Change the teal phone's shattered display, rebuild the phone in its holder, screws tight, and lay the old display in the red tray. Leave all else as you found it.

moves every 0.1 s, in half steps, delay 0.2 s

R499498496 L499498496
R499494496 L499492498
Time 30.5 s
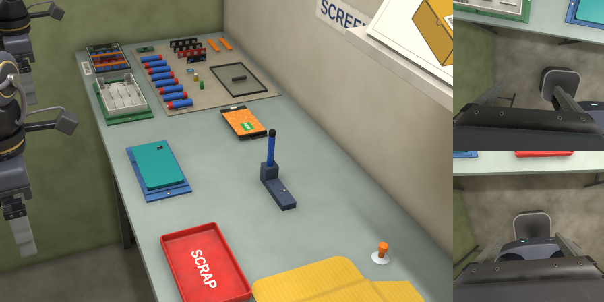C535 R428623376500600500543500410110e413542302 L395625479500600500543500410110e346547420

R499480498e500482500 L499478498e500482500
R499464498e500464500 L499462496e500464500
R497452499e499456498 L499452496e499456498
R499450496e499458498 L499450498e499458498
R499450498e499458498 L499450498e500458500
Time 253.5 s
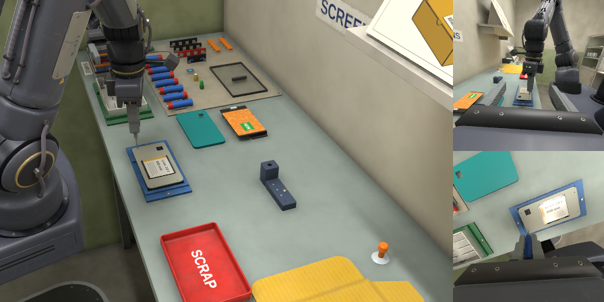C535 R451642469500600500490500401012e451532410 L440618507538500407407500462094e378552548

R499500498502614499500
R499500498500614500500e486496508
R499498498500604500500
R499502498500566500500
R499506498500512500500
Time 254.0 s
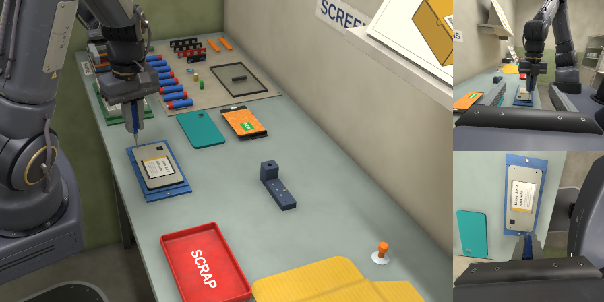C535 R451642469500600500408500461012e446530412 L440618508538500407407500462094e378552548

R499506498500456500500
R497504499500410500500
R497504497500390500500
R497504497501384502500
R497504497501382502500
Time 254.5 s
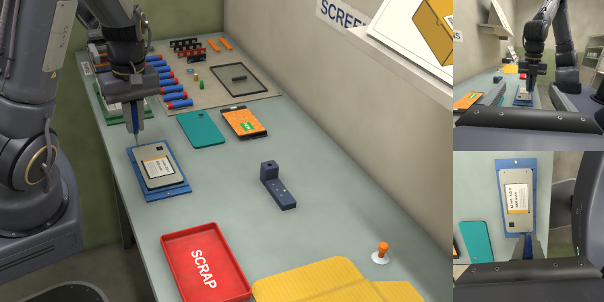C535 R451643470501600500420501439012e448531412 L440618507538500407407500462094e378552548

R497504497500384500500
R497504497498384501500e533514496
R497504499498386501500
R499504496499386503500
R499504496501384502500
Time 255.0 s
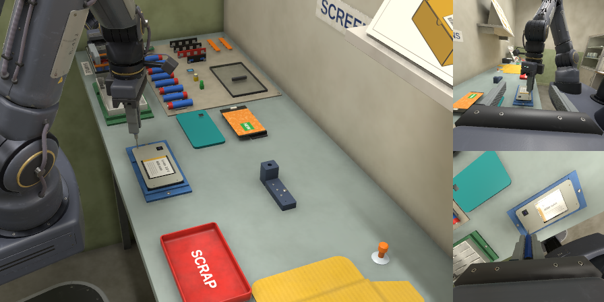C535 R451643470501600500515500401012e454534410 L440618507538500407407500462094e378552548

R497504497500384500500
R497504497500384500500
R499504496498382501500
R499504496498384501500e535522495
R499504496498384501500
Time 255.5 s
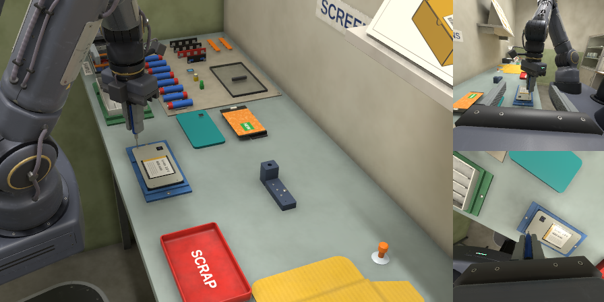C535 R451643470501600501594500467012e460537407 L440618507538500407407500462094e378552548

R499504496500384500500
R499504496500386500500
R499504496498384501500
R499504496498384501500e539530496
R499504496500384500500
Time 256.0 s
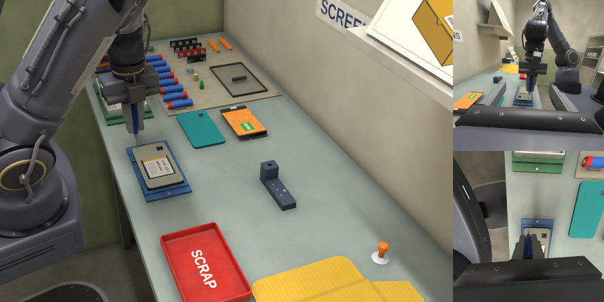C535 R451643470501600500575499567012e468542405 L440618507538500407407500462094e378552548

R499504496500384500500
R499504498500394500500
R499504498498432501500
hold
hold
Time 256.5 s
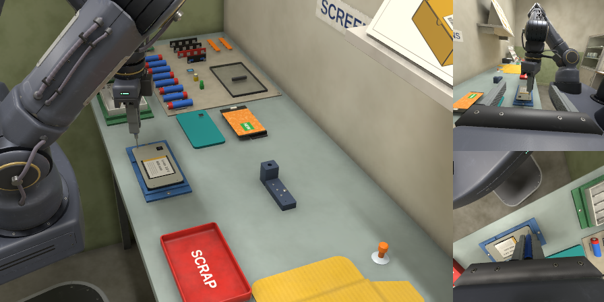C535 R451643470500600500484500599012e475548404 L440618507538500407407500462094e378552548

hold
R499500496
R499498496501506502500
R499496496500546500500
R499496496500588500500e478480504
R497498499500606500500
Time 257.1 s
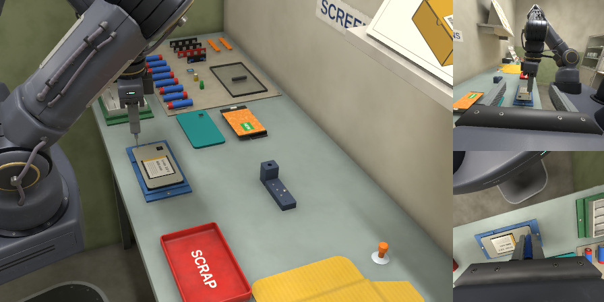C535 R451642469500600500487500599012e474547404 L440618507538500407407500462094e378552548

R499500498500614500500
R500498500500612500500
R499498498500610500500
R499498498500612500500e476484505
R497500499500614500500
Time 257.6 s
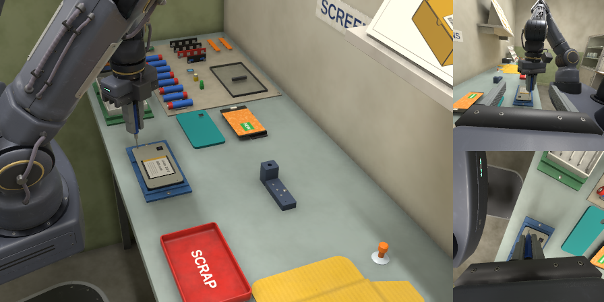C535 R451642469500600500577500563012e466540406 L440618507538500407407500462094e378552548

R499500498500614500500
R499498498500610500500
R497498499500612500500
R497498499500612500500
R499498498500612500500e483492506
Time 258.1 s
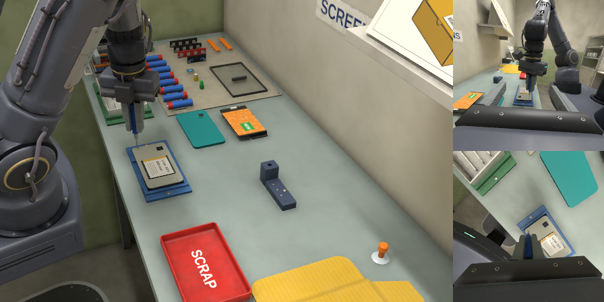C535 R451642469500600500592500462012e458536408 L440618507538500407407500462094e378552548

R499500498500612500500
R499500498500612500500
R499498498500612500500
R499498498500610500500
R497498499500614500500
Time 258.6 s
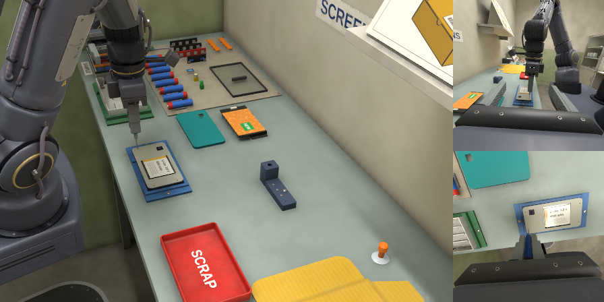C535 R451642469500600500511500401012e453533409 L440618507538500407407500462094e378552548

R497500499500610500500
R499500498500612500500
R499498498500612500500e485494506
R499498498499604498500
R499504498499564498500
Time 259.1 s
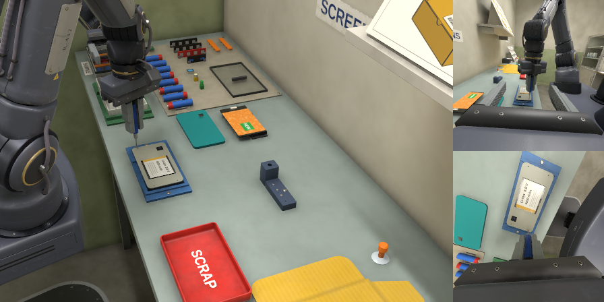C535 R451642469499600500418499443012e447531412 L440618508538500407407500462094e378552548

R499506498502514499500
R499504498500456500500
R497504499500408500500
R497504497501390502500
R497504497501384502500
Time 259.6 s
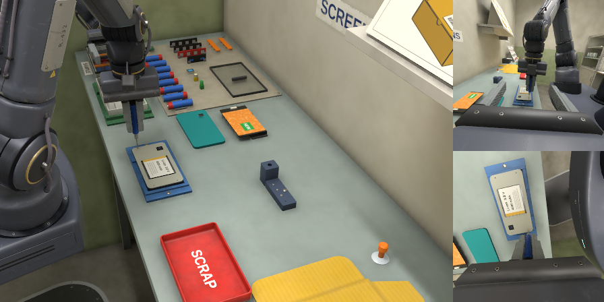C535 R451643470501600500410500457012e447531412 L440618507538500407407500462094e378552548

R497504497500384500500
R497504497500384500500e530514495
R497504497499384503500
R499504496499386503500
R497504497500384500500
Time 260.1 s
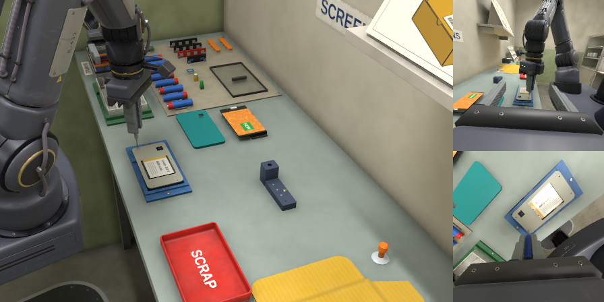C535 R451643470501600500494501400012e453533410 L440618507538500407407500462094e378552548

R497504497500384500500
R497504497498386501500
R497504497498386501500
R499506496498384501500e534522494
R499506496499386503500
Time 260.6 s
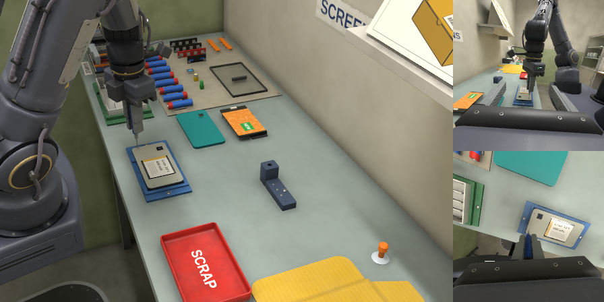C535 R451643470501600500585499448012e459536408 L440618507538500407407500462094e378552548

R499504496499384503500
R499506496500384500500
R497506497500382500500
R499506496500384500500e539528496
R499506496500386500500
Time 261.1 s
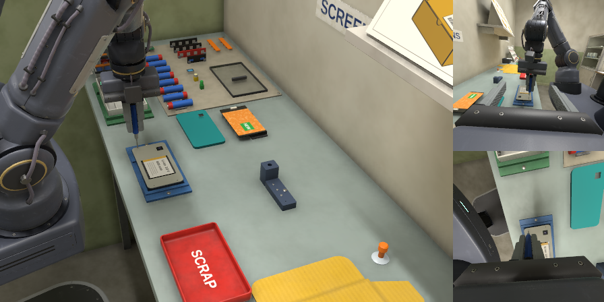C535 R451642470500600500587499550012e466541406 L440618507538500407407500462094e378552547

R499506496500386500500
R499506496498384501500
R499506496498392501500
R499506496501434502500
R499506496501476502500
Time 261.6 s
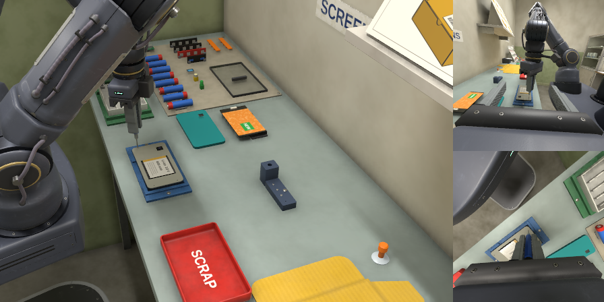C535 R451642470501600500498500600012e475548404 L440618507538500407407500462094e378552548

hold
hold
R497500499
R497496499498508501500
R499496498500546500500e492492501
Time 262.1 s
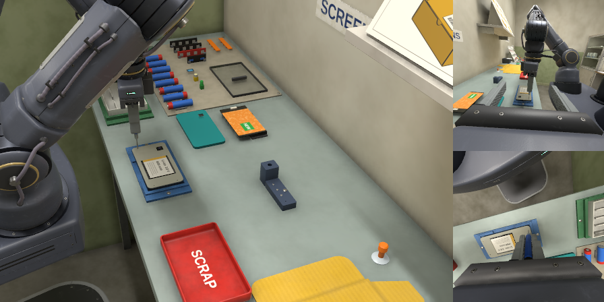C535 R451642470500600500479500598012e475548404 L440618507538500407407500462094e378552548

R499496498500588500500
R499498496500608500500
R499498498500614500500
R497498499500614500500
R499498498500614500500e475482507
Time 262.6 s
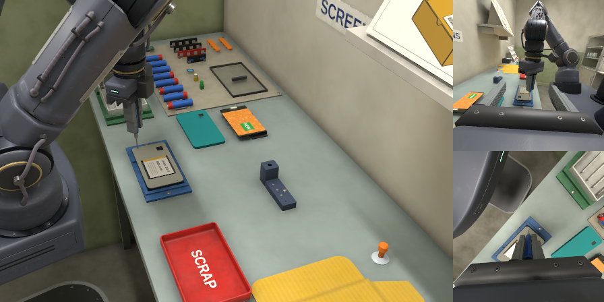C535 R451642469500600500553500585012e469543405 L440618507538500407407500462094e378552548

R499500498500610500500
R499500498500610500500
R497498499500610500500
R499498498500612500500
R499500498500614500500
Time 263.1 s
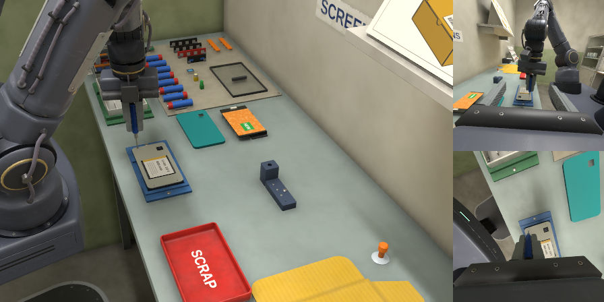C535 R451642469500600500600500494012e462538407 L440618507538500407407500462094e378552548

R499500498500614500500e481490507
R497498499500612500500
R497498499500610500500
R499498498500612500500
R499500498500612500500
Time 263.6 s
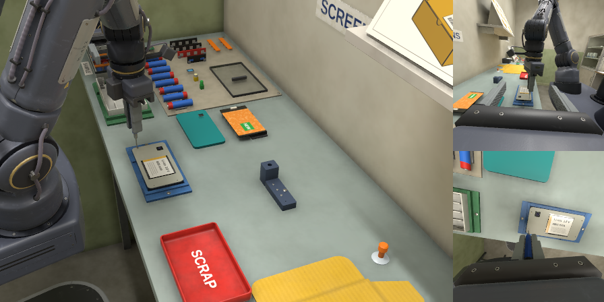C535 R451642469500600500542500409012e455534409 L440618507538500407407500462094e378552548

R499500498500612500500
R499498498500612500500
R499498498500614500500e485494506
R499500498500614500500
R499500498500612500500
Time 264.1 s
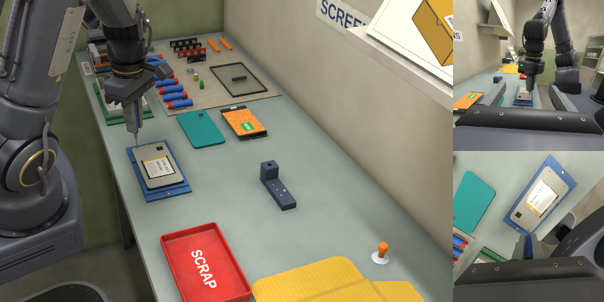C535 R451642469500600500440500420012e450532411 L440618507538500407407500462094e378552548

R497498499499602498500
R497502499499566498500
R499506498502514499500
R499506498500454500500
R499506498500406500500
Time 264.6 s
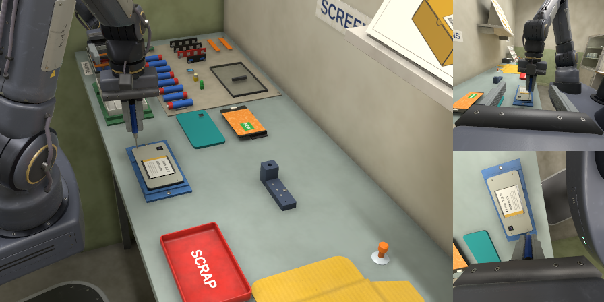C535 R451642470500600500403500477012e446530412 L440618507538500407407500462094e378552548

R499506498500384500500
R499506498503378501500e531512492
R499506498501378502500
R499506498500380500500
R497506499502380499500
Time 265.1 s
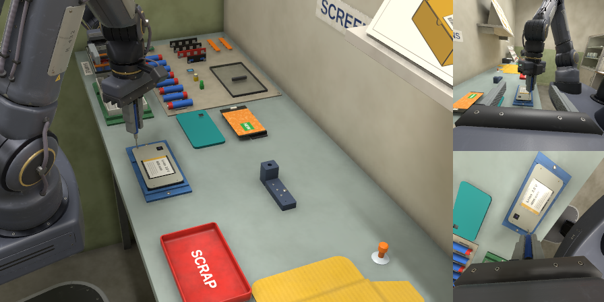C535 R451642469500600500467500406012e452532410 L440618507538500407407500462094e378552548

R497506499501380502500
R497506499501378502500e532518494
R497508499501380502500
R497508499501378502500
R497506497500380500500
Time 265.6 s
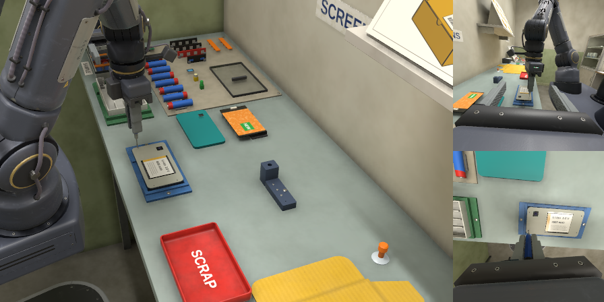C535 R451642470500600500570500429012e458535408 L440618507538500407407500462094e378552548

R499506496500382500500
R499506496500382500500e536524493
R499506496500380500500
R499506496498378501500
R499506496498380501500
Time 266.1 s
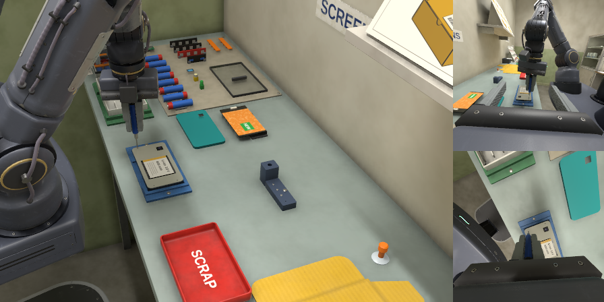C535 R451642470501600501595499532012e465540406 L440618507538500407407500462094e378552548

R499506496500380500500
R499506496501380502500e538534494
R499506498500380500500
R499506498500378500500
R499506498500390500500
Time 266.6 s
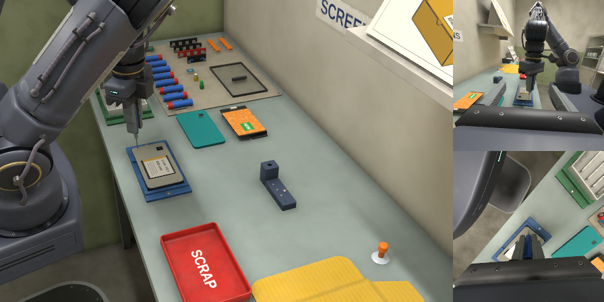C535 R451642470500600500513500599012e473547404 L440618507538500407407500462094e378552548

R499506496500430500500
R499506496500474500500
hold
hold
R499432498e482484470
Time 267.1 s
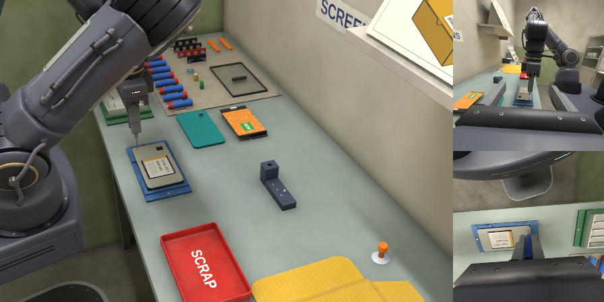C535 R451642470501600500461500592012e477550404 L440618507538500407407500462094e378552548

R499368498
R497396497
R497460497
hold
hold
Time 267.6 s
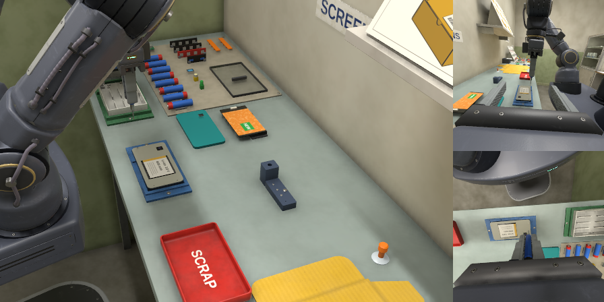C535 R451624469501600500461500592012e471545396 L440618507538500407407500462094e378552547

hold
hold
hold
R499502498501520502500
R501504497501542502500
R499510498500562500500
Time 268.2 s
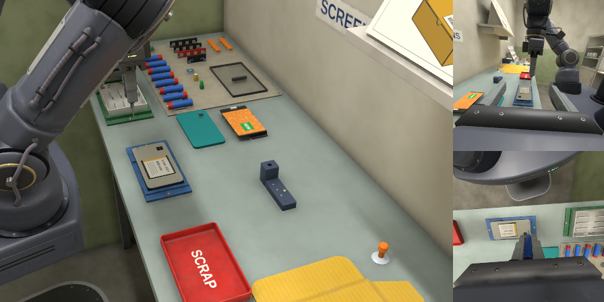C535 R451624469500600500467500594012e470544396 L440618507538500407407500462094e378552548

R500518500500580500500
R500524500500590500500
R499530498500594500500
R497540499500592500500e500496522
R499546498500582500500e507502525
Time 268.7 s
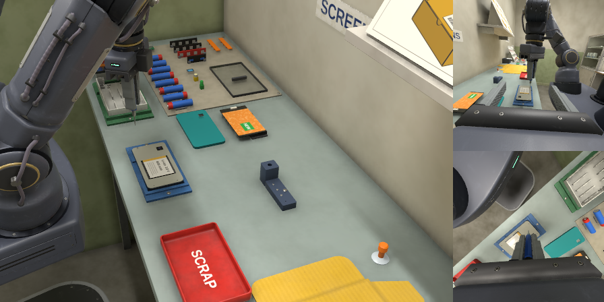C535 R452630470500600500540500592012e465540399 L440618507538500407407500462094e378552548

R499542498500560500500e507504523
R499534498500542500500
R499520498500522500500
hold
hold
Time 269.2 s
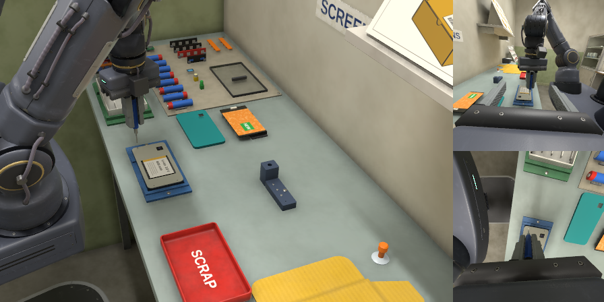C535 R452640470500600500580500560012e467541404 L440618507538500407407500462094e378552548

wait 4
R497504499
R497510499
R497510499
R499506498
R499504498
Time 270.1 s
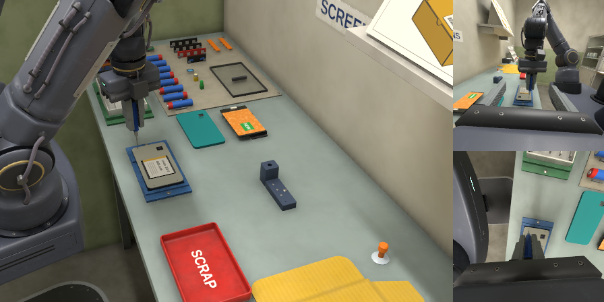C535 R451642470499600500580500560012e467542405 L440618507538500407407500462094e378552548

R499504498500508500500
R499502498500550500500
R499502498500594500500
R497502497500612500500
R497504497500616500500
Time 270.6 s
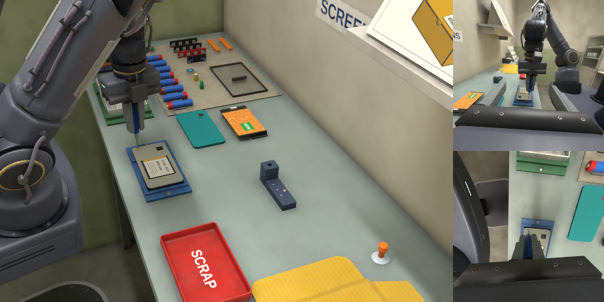C535 R452642470499600500593500537012e465540406 L440618507538500407407500462094e378552548

R497504497500618500500
R499504498498620501500e483490511
R499504498498618501500
R499504498500620500500
R497504497500620500500
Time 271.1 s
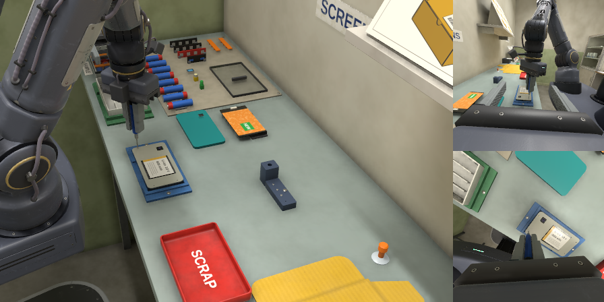C535 R452642470500600500576500435012e458536409 L440618507538500407407500462094e378552548

R497504497500620500500
R497504497500618500500
R497504499500620500500
R499504498501618502500e486494509
R499504498503620501500
